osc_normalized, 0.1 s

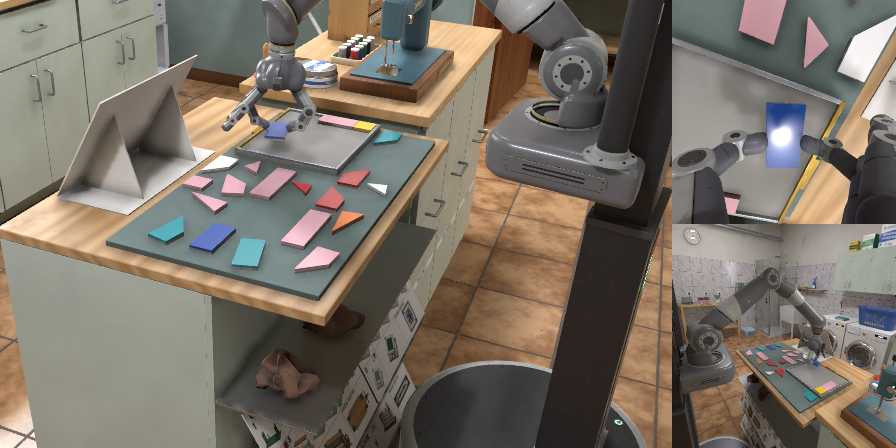R 696 29 68, 3 2 -100, 91 41 4, 38, tips 0 -32 158, 30 115 165, 0 30 160, -30 114 166. Base. Camera -215 1496 756, 40 -78 -48, -88 -48 5

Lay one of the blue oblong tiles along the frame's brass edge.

[0.070, 0.031, -0.017, 0.000, 0.001, -0.129, 0.69, 0.000, 0.000, 0.000, 0.000, 0.000, 0.000, 0.000, 0.000, 0.000, 0.000, 0.000, 0.000, 0.000, 0.000, 0.000]
